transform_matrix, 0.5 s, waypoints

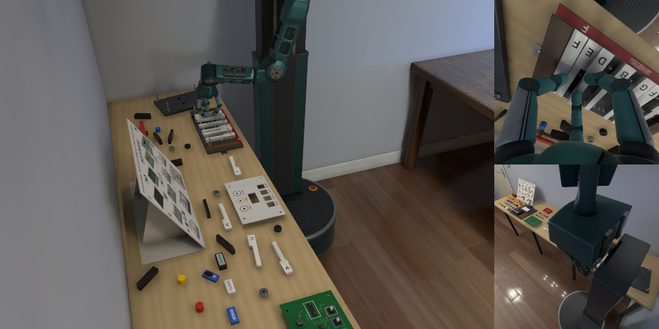R -49 -366 57, -12 0 -99, 99 -1 -12, 30, tips 0 -24 152, 20 11 152, -20 11 153. Base. Camera 1615 -692 954, -78 23 -58, 31 95 -3
matrix: 0.006 0.993 -0.118 -0.049 1.000 -0.006 0.001 -0.366 0.000 -0.118 -0.993 0.057; gripper: 0.030; thumb: 0.000 -0.024 0.152; index: 0.020 0.011 0.152; middle: -0.020 0.011 0.153
base: 0.000 0.000 0.000

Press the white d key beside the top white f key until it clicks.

matrix: 0.005 0.993 -0.120 -0.048 1.000 -0.005 0.000 -0.366 0.000 -0.120 -0.993 0.041; gripper: 0.031; index: 0.020 0.012 0.152; middle: -0.021 0.012 0.153
